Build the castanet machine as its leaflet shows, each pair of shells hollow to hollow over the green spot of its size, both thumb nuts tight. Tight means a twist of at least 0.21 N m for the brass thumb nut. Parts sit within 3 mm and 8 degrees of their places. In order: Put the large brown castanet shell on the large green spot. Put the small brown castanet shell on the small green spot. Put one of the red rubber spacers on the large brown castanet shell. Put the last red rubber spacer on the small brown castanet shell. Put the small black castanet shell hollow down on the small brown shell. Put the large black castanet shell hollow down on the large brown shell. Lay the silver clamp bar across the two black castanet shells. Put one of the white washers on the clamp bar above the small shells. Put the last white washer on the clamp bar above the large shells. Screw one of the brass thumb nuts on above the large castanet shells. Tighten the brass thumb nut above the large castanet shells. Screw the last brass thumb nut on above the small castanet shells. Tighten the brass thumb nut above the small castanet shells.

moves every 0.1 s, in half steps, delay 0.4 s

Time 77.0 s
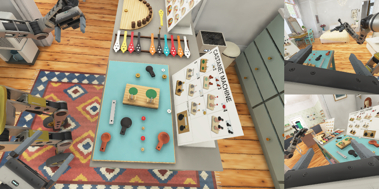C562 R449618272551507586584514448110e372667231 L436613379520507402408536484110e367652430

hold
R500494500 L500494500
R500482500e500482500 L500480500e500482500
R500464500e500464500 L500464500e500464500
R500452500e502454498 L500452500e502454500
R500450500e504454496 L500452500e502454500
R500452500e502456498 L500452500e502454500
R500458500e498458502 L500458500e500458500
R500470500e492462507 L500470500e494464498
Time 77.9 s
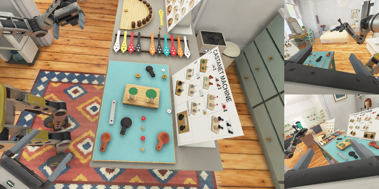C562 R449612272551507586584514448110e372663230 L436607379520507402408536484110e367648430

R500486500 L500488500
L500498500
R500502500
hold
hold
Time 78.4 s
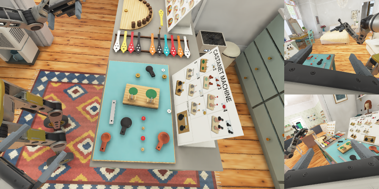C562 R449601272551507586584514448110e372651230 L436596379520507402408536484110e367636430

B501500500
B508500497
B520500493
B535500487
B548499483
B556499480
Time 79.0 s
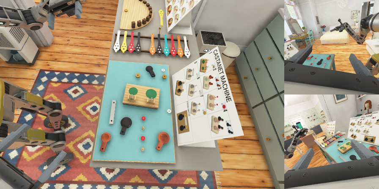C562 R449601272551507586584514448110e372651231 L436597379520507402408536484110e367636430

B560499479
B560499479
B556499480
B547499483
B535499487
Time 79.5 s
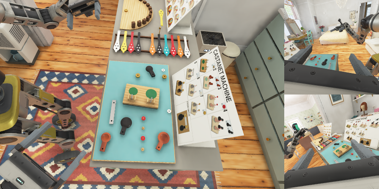C562 R464601273555507583582514444110e386651236 L457597381515507401407536489110e391636435

B521500492
hold
hold
B497500501
B491499503
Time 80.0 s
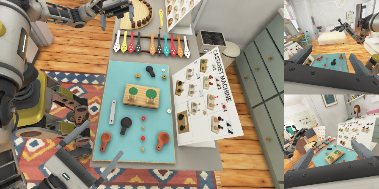C562 R487602274561507579578514439110e406650242 L487597382508507401407535495110e424636440

B490499503
hold
hold
hold
hold
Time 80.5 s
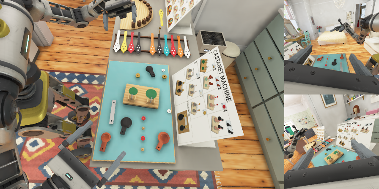C562 R488602274561507579578514439110e406650242 L487597381508507401407535495110e425636440

hold
hold
hold
hold
hold
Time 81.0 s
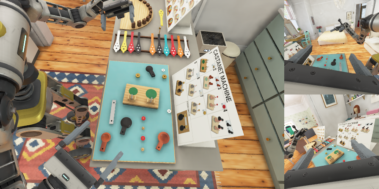C562 R486601274561507579578514439110e405651242 L485597381508507401407536495110e423636440

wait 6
B498500501
B496500502
B494500502
B495500501
R504504502 L502504500502498500500 B501500500
R514516507496500502500 L508516501506490504500
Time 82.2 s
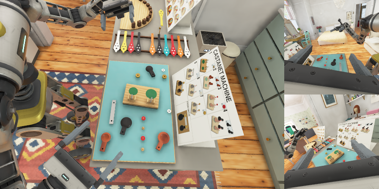C562 R486602274561507579578514439110e405650242 L485597381508507401407536495110e423636440

R529532514490498505463 L518530501511482509460
R539546521486498507500 L522544501519472511460
R548556525481498509500 L526554504523464516460
R562570532479496511500 L536568506525458524489
R570578535477496511500 L540576509524452530500
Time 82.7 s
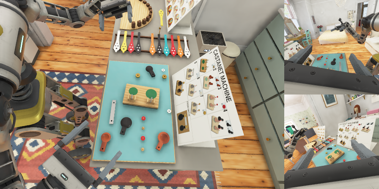C562 R486603275560508579578514439110e404651241 L485598381511509401406535492110e421636440

R570580535475498510500 L538578508522450531500
R570580535473498510500 L536576508518450533500
R570582535473498510500 L532570508512454533500
R570580533473498510500 L528562508508460531500e506504494
R564572530475498508500 L522550505504468524500
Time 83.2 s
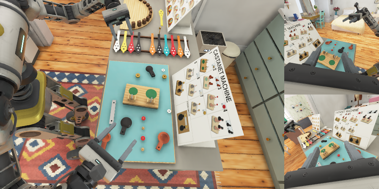C562 R500619282556527578579510440073e411647236 L493613382539533414408522466061e413635446

R556564526480498507500 L516536503503476518500
R547550521484498505500 L508518503501486510500
R533536516486498505500
R517520509
hold
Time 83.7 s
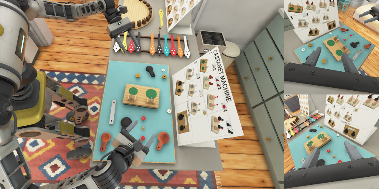C562 R519640291551549571580503441073e427641232 L501631384556554437424503435061e413634447

hold
R502500498
R510510497500502500500
R520524495500504500500
R532536494500504500500
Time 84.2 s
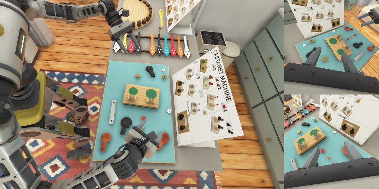C562 R526649295548558566581500442073e436640234 L502633384557557441428500430061e413634446

R543544491500504500500
R549554489500506500500e520518531
R553560487500506498500
R549556489500506498500
R539548490500506500500
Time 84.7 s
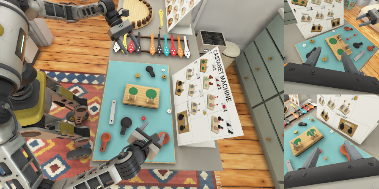C562 R530653293549558565580500440073e437641236 L502633384557557441428500430061e413634446

R522540493
R508532497
R502518500
R500506500
hold
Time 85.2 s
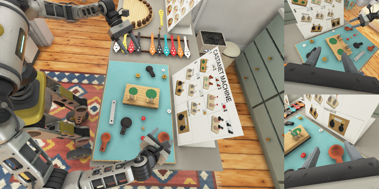C562 R543667291552557563577500436073e443644243 L502633384557557441428500430061e413634446

hold
hold
hold
R504510504
R505522508500502500500
R507528508
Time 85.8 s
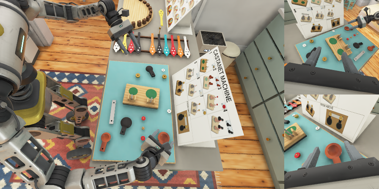C562 R544672290553557563577500436073e444645245 L502633384557557441428500430061e413634446

R506528506
R504524504
R500518502
R500508502
R500504500
hold
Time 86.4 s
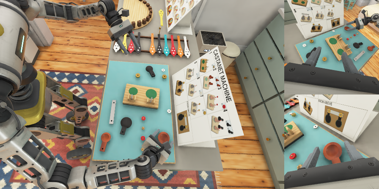C562 R545677292553557562576500435073e444647247 L502633384557557441428500430061e413634446

R500500500500500500476
hold
hold
hold
hold
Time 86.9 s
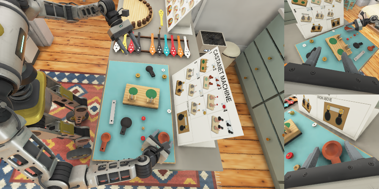C562 R545679292553557562576500435073e444647248 L502633384557557441428500430061e413634446

R500500500500500500492
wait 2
R500482500
R500462500
R500442502e503490488
R497432512
R493430540500492500500
R488438567500482500500
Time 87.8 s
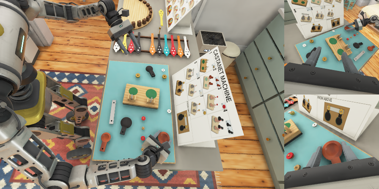C562 R545678292553557563576500435056e444647248 L502633384557557441428500430061e413634446

R484454589500478500500
R480470599500476500500
R479480605500476500500e531506544
R479484605502476500500e531506550
R479486603502476500500e531502550
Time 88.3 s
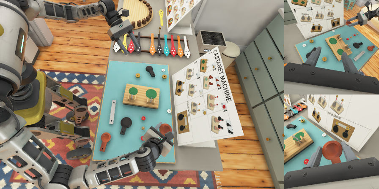C562 R544662300550557565580500440056e448644246 L502633384557557441428500430061e413634446

R482488595500478500500e531500548
R485494583500482500500
R486500567500484500500
R489504547500488500500 L500500500
R494508530500494500500
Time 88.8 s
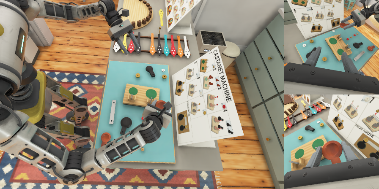C562 R538656327534557575591500458056e457644257 L502633384557557441428500430061e413634446

R497508514
hold
hold
hold
hold
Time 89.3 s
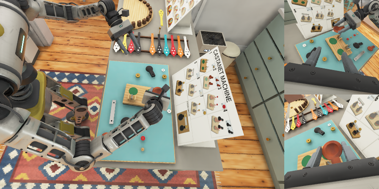C562 R535656343524557578595500470056e462644266 L502633384557557441428500430061e413635446

hold
R502500498
hold
hold
R500500500
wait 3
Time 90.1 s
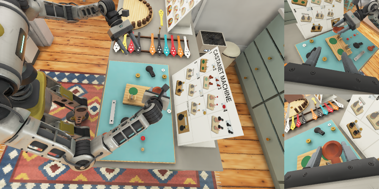C562 R535657344525557578595500470056e461644266 L502633384557557441428500430061e413635446

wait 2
R487502517
R474504534
R474506536500498500500
R482506527
R489506515
R496506506
R500506500
R500506498
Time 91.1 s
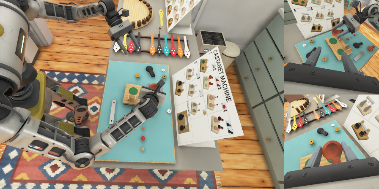C562 R531657350524557578596500471056e460646268 L502633385557557441428500430061e413635446

R500506500
R500506500
hold
hold
hold
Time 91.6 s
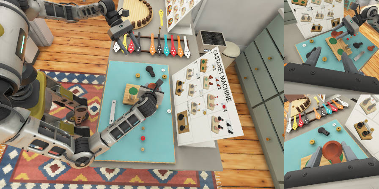C562 R530659351524557578596500471056e460646269 L502633384557557441428500430061e413635446

R500514500
R500528498
R500536498
R500536500
R500538500
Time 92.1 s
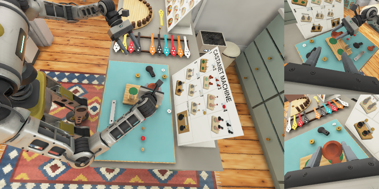C562 R530660351524557579596500471056e459647269 L502633384557557441428500430061e413635446

R500536500e487510509
R500528500
R500520500
hold
R500504500
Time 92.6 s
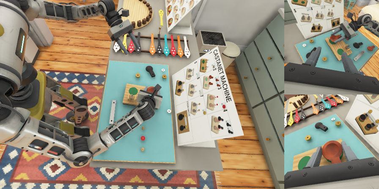C562 R530670351524557579596500471056e457648269 L502633384557557441428500430061e413635446

hold
hold
R500500500500500500514
R500500500500500500510
hold
hold
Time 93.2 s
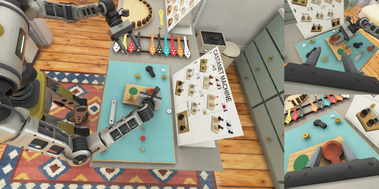C562 R530673351524557578596500471056e456650271 L502633384557557441428500430061e413634446

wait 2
R500482500
R500462498
R500444496
R494432494
R477428477
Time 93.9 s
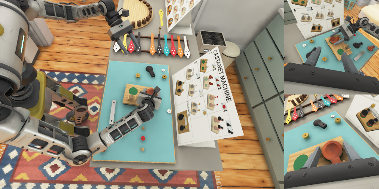C562 R530673351524557579596500471066e456650271 L502633384557557441428500430061e413634446

R461438455498502500495
R444466438496502502500e464504440
R434494430e446508432
R431514425496500502500e433506426
R431520423496500502500e427498425
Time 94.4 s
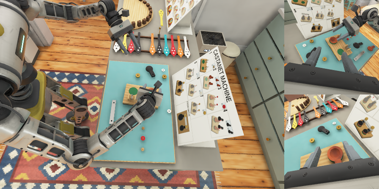C562 R528659348524557578596500471066e458647266 L502633385557557441428500430061e413634446

R431524423496502502500
R431524423496502502500
R431524421496500502500
R431524421496500502500
R431524423496502502500e407468448
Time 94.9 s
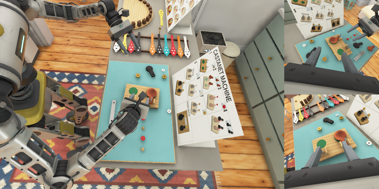C562 R511656330525560576595500469061e444647248 L502633384557557441428500430061e413634446

R431524423496502502500e402470460
R433526424496502502500e401470474
R437526426496500502500e403470484
R444526436496500502500e416476495
R453528449496502502500
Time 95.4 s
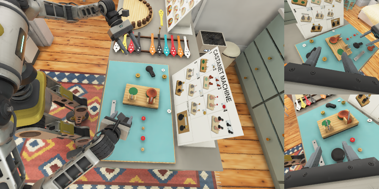C562 R493662309526563573595499467061e420640230 L502633384557557441428500430061e413634446

R468528464
R481526477498500502500
R491516489
R496506496
hold
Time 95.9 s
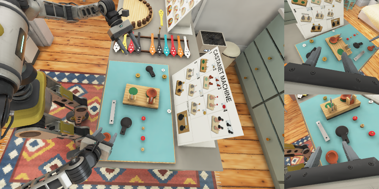C562 R477668292526566570594499466061e397634226 L502633384557557441428500430061e413634446

hold
R502512506
R501524510
R501528510
R501528508
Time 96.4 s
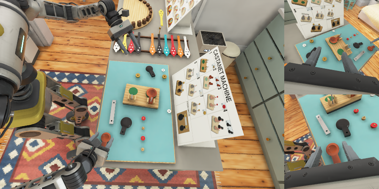C562 R475672289525567570594500466061e393633227 L502633384557557441428500430061e413634446

R502526504
R500520502
hold
R500502500
hold
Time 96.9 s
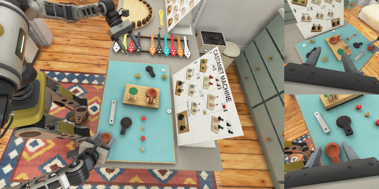C562 R475678291525567570594500466061e394635228 L502633384557557441428500430061e413634446

R500500500500500500476
hold
hold
hold
hold
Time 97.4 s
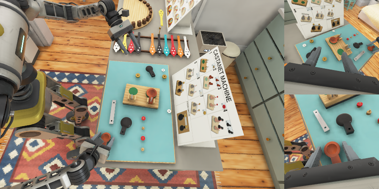C562 R475680291525567570594500466060e394636229 L502633384557557441428500430061e413634446

R500500500500500500492
hold
hold
R500482500
R502462500
R504442504
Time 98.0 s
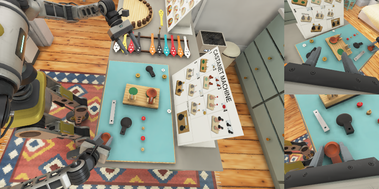C562 R475680291525567570594500466044e394636229 L502633384557557441428500430061e413634446

R507430512
R522430537
R538440563502498500500
R551458579
R555474586500498500500e615520513
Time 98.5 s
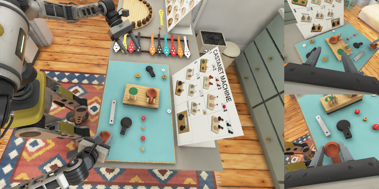C562 R476671292525567570594500466044e394634227 L502633384557557441428500430061e413634446

R556484590500498500500e612534535
R558488592e607542557
R558488592500498500500e598544570
R556488592e591540582
R554490592500498498500
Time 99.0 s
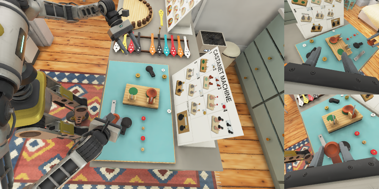C562 R487659310524567570595500468044e417635225 L502633384557557441428500430061e413634446

R552492588502496498500
R547494577
R538500565500498500500
R525508546
R516512529
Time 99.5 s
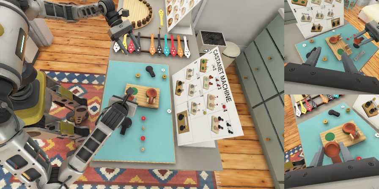C562 R502656334523567570595500469044e442645244 L502633384557557441428500430061e413634446

R507510512
hold
hold
R500500500
hold
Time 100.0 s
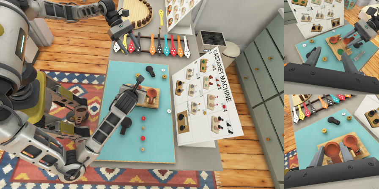C562 R510657347522567571596500471044e453647258 L502633384557557441428500430061e413634446

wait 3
R489500517500504500500
R478502533500508500500
R478504533500508500500
R484506523500506500500
R491506513
R496506506
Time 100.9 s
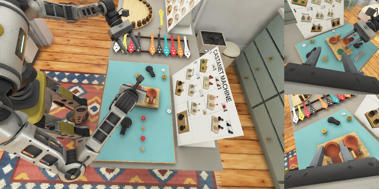C562 R509657348523567571595500470044e453648259 L502633384557557441428500430061e413634446

R500506500
R500508498
R500508500
R500506500
hold
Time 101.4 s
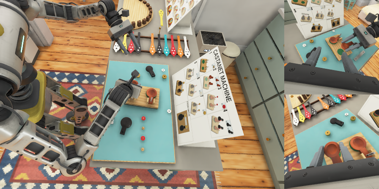C562 R505658354526567570594500465044e451650262 L502633384557557441428500430061e413634446

hold
R500500500
hold
R500502500
R500514500
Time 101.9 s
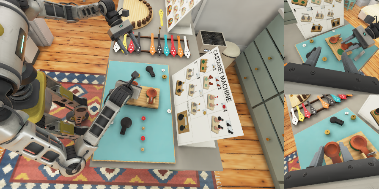C562 R505660353526567570594500465044e451651262 L502633384557557441428500430061e413634446

R500526500
R500534500
R500536500
R500538500
R500536500
R500528500
R500520500
